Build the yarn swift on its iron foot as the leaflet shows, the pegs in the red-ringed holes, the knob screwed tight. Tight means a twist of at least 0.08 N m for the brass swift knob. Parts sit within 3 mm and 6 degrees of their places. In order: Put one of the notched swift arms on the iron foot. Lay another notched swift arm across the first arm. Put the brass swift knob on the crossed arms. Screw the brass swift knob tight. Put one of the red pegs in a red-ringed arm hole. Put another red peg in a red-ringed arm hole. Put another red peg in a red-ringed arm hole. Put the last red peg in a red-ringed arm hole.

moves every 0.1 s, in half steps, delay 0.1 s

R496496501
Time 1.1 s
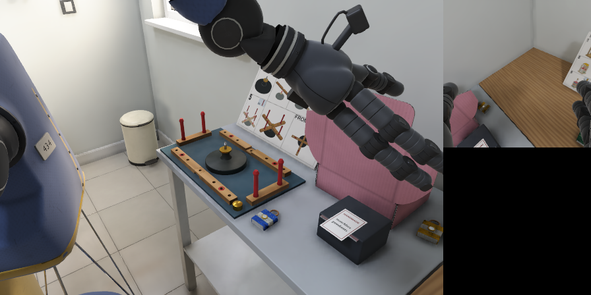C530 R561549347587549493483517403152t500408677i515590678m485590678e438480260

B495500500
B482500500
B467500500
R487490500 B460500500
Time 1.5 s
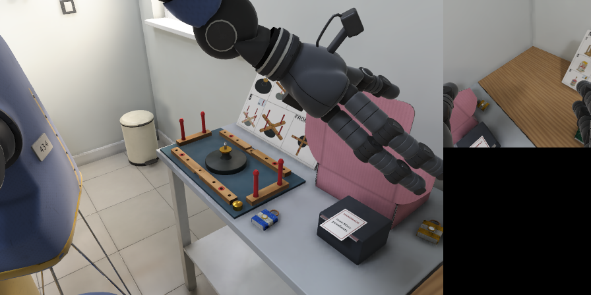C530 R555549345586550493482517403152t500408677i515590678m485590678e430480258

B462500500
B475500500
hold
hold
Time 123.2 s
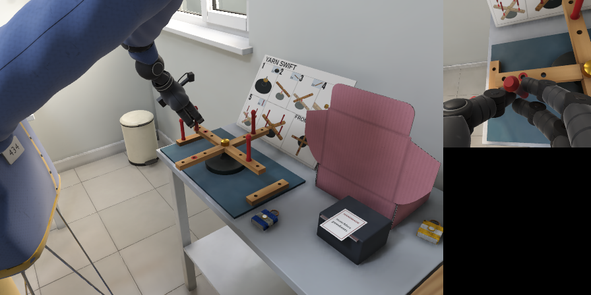C530 R474615499534582546547527416000t500487675i515514678m485504675e490491377

hold
hold
R499498503
R502498506
R505498507
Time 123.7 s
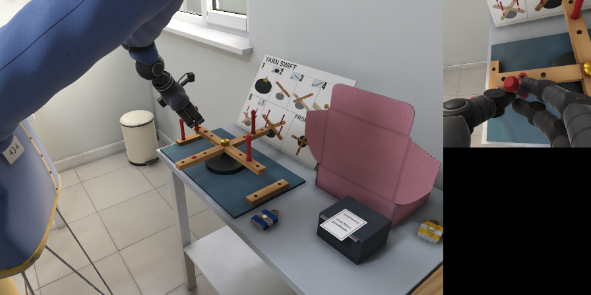C530 R474615499534582546547527416000t500487675i515514678m485504675e490491377

R505500509
R505500509
R505498509
R507498508
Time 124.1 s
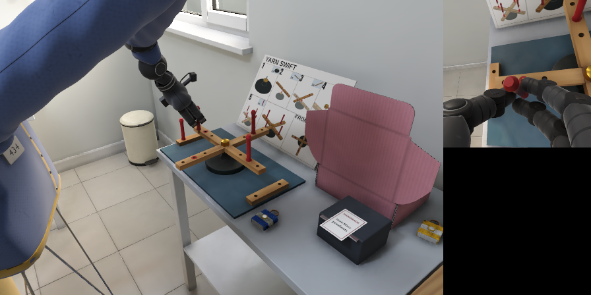C530 R476616500534582546547527416000t500487675i515514678m485504675e490492378

R507498508t500504499i500490496
R505500509501500497500
R505500509
R505500509
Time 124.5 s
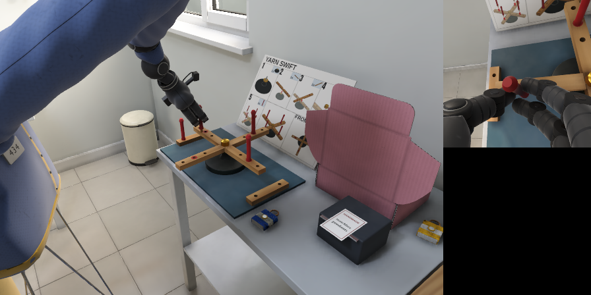C530 R477616502534582546548527416000t500487676i515514678m485504675e491492378

R505498509
R505498509
R505500509
R505500509499500498500
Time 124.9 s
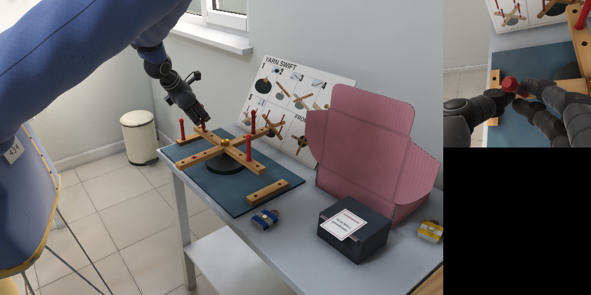C530 R479616504534582546548527416000t500487676i515513678m485504675e491493379

R505500509
R503500508
R501502502
R498502501
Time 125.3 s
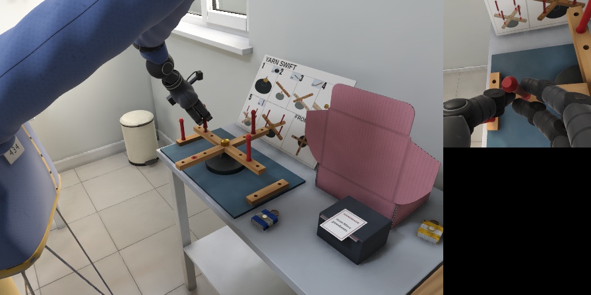C530 R481616505535582546548527416000t500487676i515513678m485504675e491494380

R498502501e502502499
R497504503e501502502
R497508503
R496510501
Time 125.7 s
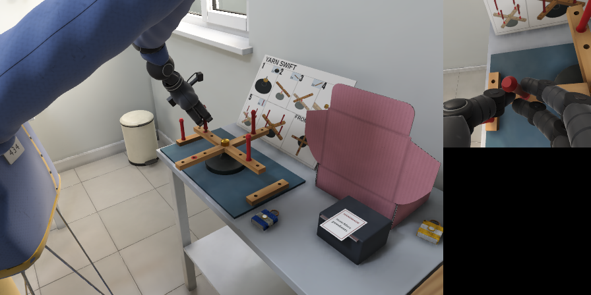C530 R481618505535582546548527416000t500486676i515513678m485504675e491494381

R498498501
Rt500507497i500492497m500499500
hold
hold
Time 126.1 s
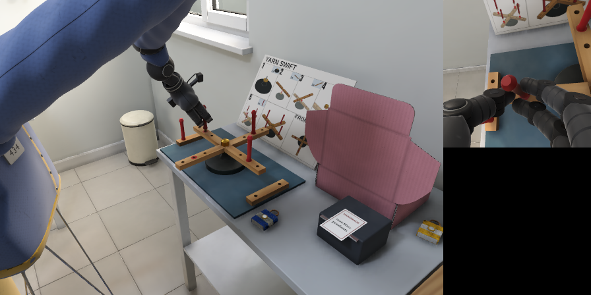C530 R481618505535582546548527416000t500486676i515513678m485504676e491494381

hold
hold
hold
hold
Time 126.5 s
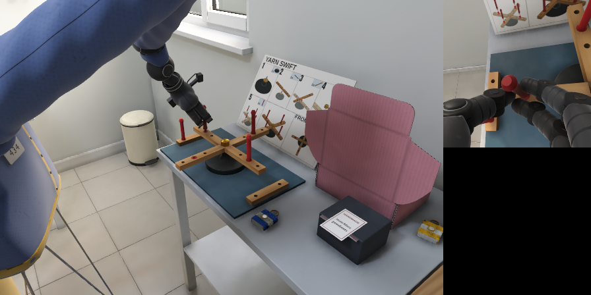C530 R481618505535582546548527416000t500486676i515513678m485503675e491494381

hold
hold
R493490498
R485482495
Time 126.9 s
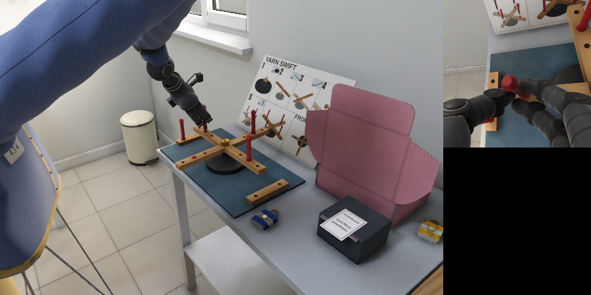C530 R480617504535582546548527416000t500486676i515513678m485503675e491494380

R472482489
R461488482
R464496483
R474502488
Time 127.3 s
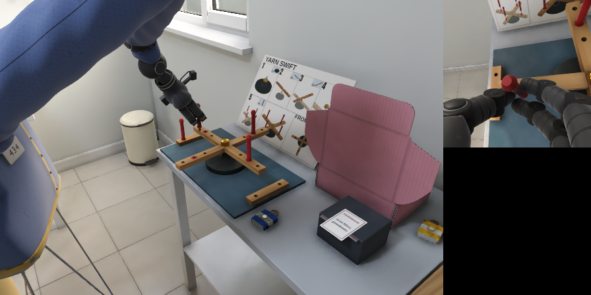C530 R474615501535581546548527417000t500486676i515513678m485503675e489491380

R486504497
hold
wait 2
R501498502
R504498505
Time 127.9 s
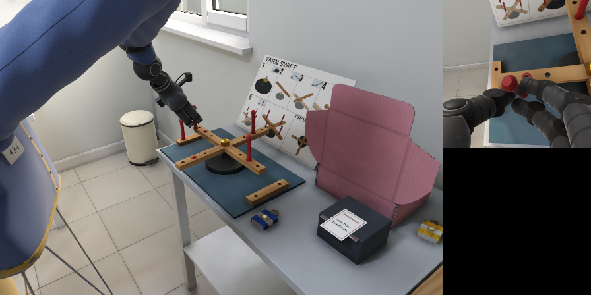C530 R473616500535582546548527416000t500486676i515513678m485503675e489491380

R507500506
R509500507
R509500507
R509498507
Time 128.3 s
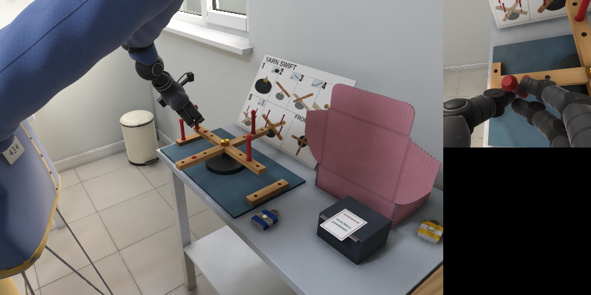C530 R475616501535582546548527416000t500486676i515513678m485503675e490492380

R508498505
R508498505e504504494
R507500506e505506496
R507500508e506508498
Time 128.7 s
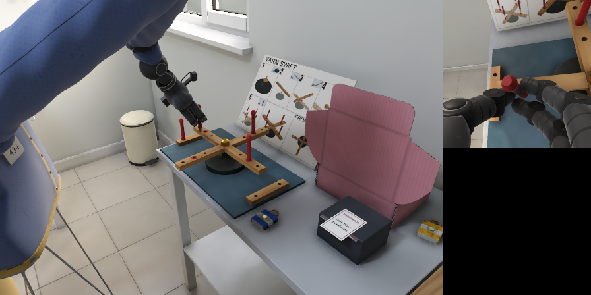C530 R477616503535582546548527416000t500486676i515513678m485503675e490492380

R509500507500500500500e507508495
R509500507e507508495
R508500505e508510493
R508500505e507510495
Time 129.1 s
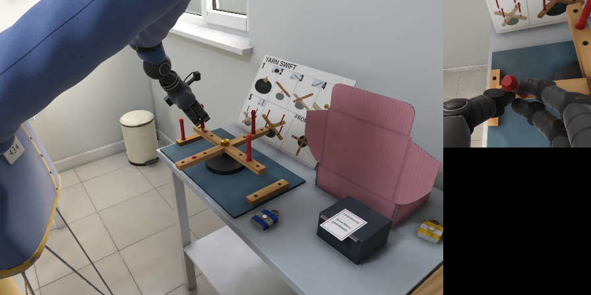C530 R479616504535582546548527416000t500486676i515513678m485503675e491493380

R506500504e507508495
R501502504e506506498
hold
R496502501
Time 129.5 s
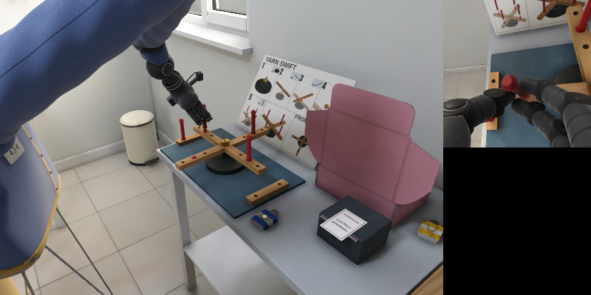C530 R481617504535582546548527417000t500486676i515513678m485503675e491494380

R496504501
R496508501
R499510503
R498510501
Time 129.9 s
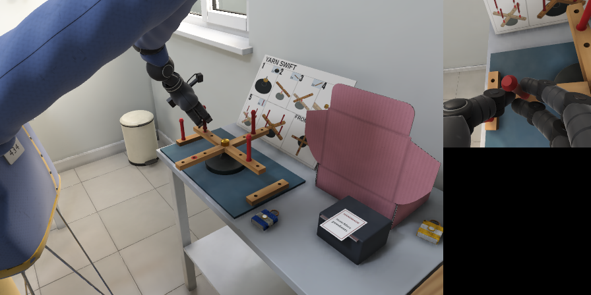C530 R480618504535582546548527416000t500486676i515513678m485503675e492495381

R496508501
R496506501
hold
R498502501
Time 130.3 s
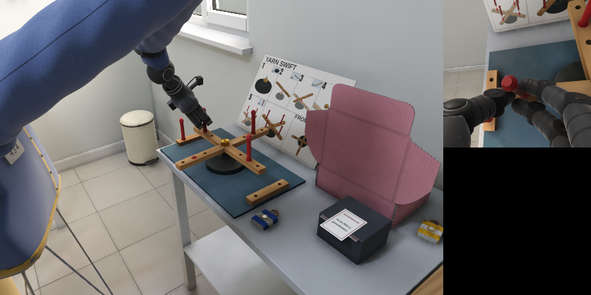C530 R480620504535582546548527417000t500486676i515513678m485503675e492496381

hold
hold
hold
Rt500503499i500496499
Rt500499500i500499500
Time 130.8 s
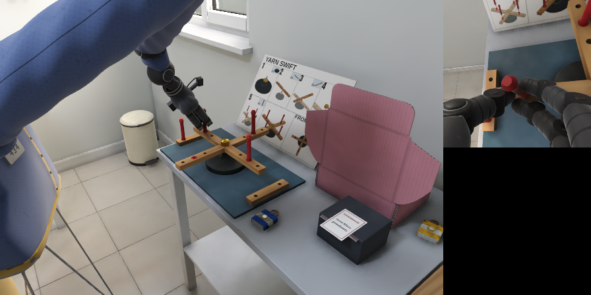C530 R480621504535582546548527417000t500486676i515513678m485503675e493496381

Rt500498500i500501500m500502500
Rt500497500i500503500m500503500
Rt500497499i500504499m500505500
Rt500492500i500509500m500513501
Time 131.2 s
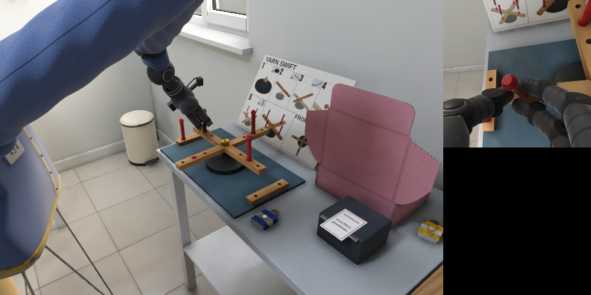C530 R480621504535582546548527417004t500484676i515515678m485505675e493496381

Rt500488500i500512500m500520502
Rm500518502
hold
Rm500505501
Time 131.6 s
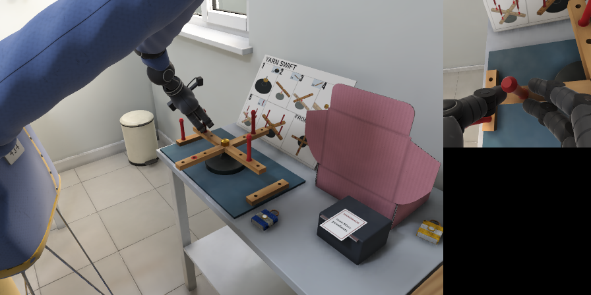C530 R480621504535582546548527417030t500472676i515526678m485524677e493496381

hold
Rm500501500
Rm500501500
hold
R494488496
R486470486
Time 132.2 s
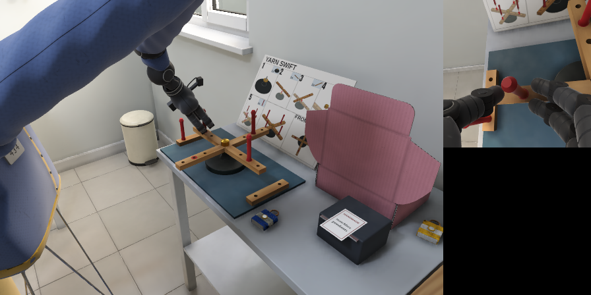C530 R480621504535582546548527416034t500471676i515528678m485527678e493496381

R466464476500498500500
R439474474501494502500e486474486
R421496489499492503500
R415514517497490503500
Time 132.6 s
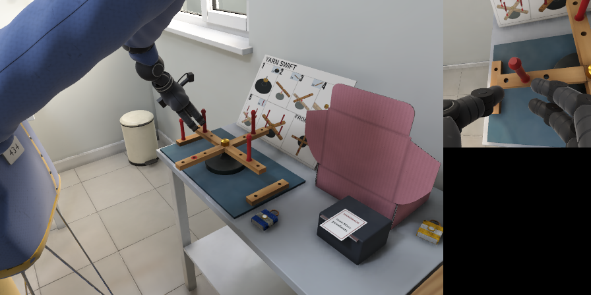C530 R469615499532582548551528418034t500471676i515528678m485527678e489490379

R421528546497488503500
R439534565497486503500
R462538563496488501500e499532566
R484542542e507536547
